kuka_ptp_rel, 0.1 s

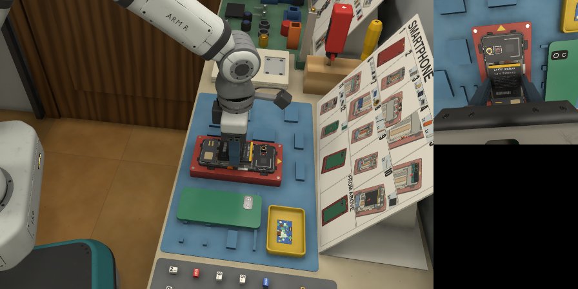R joints 1 29 103 -1 45 19, 599 -11 49, 5 -2 -100, -33 -95 0, 55. Torso joints 355. Base. Camera 428 -581 681, 15 67 -72, 98 -20 2

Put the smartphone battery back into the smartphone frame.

PTP_REL {A1 -0.01, A2 0.17, A3 0.04, A4 -0.02, A5 -0.21, A6 0.03}
GRIP(50.2)
